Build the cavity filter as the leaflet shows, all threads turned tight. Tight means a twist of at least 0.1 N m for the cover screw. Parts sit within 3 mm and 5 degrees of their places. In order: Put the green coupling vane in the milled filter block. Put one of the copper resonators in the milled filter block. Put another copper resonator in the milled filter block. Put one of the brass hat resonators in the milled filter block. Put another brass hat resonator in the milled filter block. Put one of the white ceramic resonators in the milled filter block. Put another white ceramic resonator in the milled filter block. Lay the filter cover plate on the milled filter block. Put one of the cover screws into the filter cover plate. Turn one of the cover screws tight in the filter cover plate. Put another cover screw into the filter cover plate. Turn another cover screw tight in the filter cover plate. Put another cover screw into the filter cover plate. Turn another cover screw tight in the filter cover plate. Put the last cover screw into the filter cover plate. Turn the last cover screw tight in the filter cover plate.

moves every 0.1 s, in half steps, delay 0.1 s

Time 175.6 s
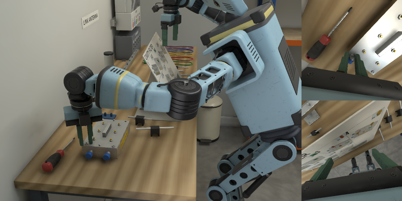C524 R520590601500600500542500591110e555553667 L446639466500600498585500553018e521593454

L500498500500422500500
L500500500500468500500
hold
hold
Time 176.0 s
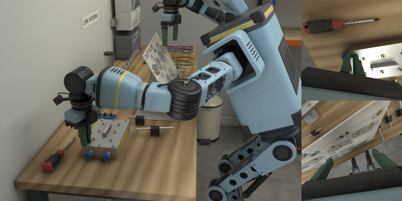C524 R520590601500600500542500591110e555553667 L446639466500600498552502585009e521593454

hold
L500502500500550500500
L500502500500600500500
L500502500500618500500
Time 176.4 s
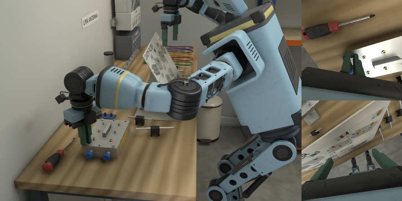C524 R520590601500600500542500591110e555553667 L446639466500600498580501561009e521593454

L500502500500616500500
L500502500500616500500
L500502500500618500500
L500502500499614502500
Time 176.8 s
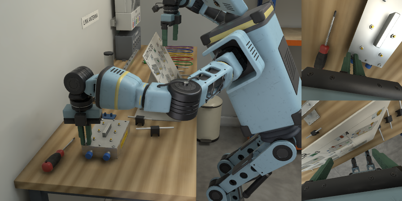C524 R520590601500600500542500591110e555553667 L446639466500600498594499466009e521594454

L500502500499614502500
L498502499500612500500
L498502499500612500500
L498502499500612500500e503492497
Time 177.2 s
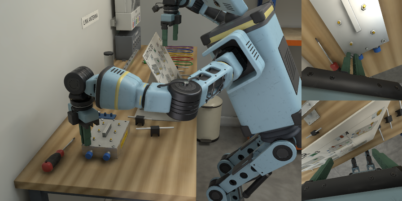C524 R520590601500600500542500591110e555553667 L446639466500600498547498412009e521594454

L498502499499614502500
L498502499501614502500
L498502501502612501500
L498502501500612500500
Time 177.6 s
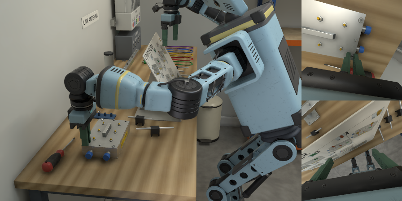C524 R520590600500600500542500591110e555553667 L446639466500600499454499411009e521593454

L498502501500612500500
L499502502499610502500
L499502502501612502500
L499502502502614501500
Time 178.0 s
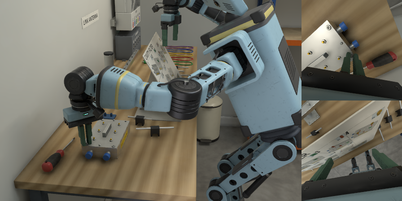C524 R520590601500600500542500591110e555553667 L446639466500600498406499465009e521593454

L499502502500612500500
L499502502500612500500
L499502502500616500500
L499502502500618500500
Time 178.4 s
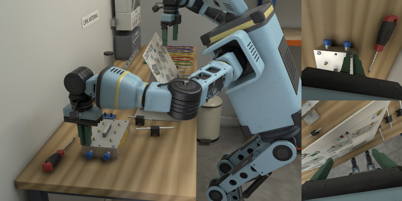C524 R520590601500600500542500591110e555553667 L446639466500600498412501548009e521593454

L499502502500618500500
L499502502500618500500
L499502502500618500500
L501500502500584500510
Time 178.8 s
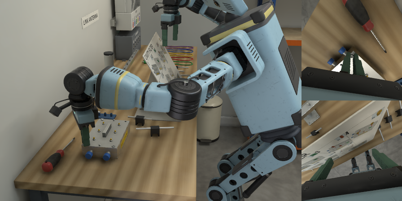C524 R520590601500600500542500591110e555553667 L446639466500600498483502599009e521593454

L502498501500494500509
L500496500500422500500
L500496500500396500500
L500498500500394500500
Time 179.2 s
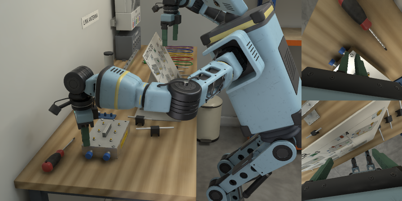C524 R520590601500600500542500591110e555553667 L446639466500600498449502586018e521593454

L500498500500392500500
L500498500500390500500
L500500500500392500500
L500502500500392500500e501496498
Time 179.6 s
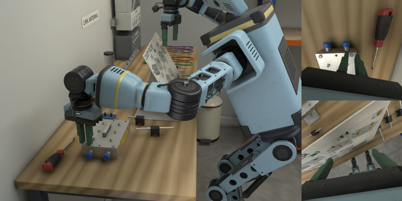C524 R520590601500600500542500591110e555553667 L446639466500600498402501522018e521594454

L500504500502392501500
L500502500502392501500
L500504500501390498500
L500504500501390498500
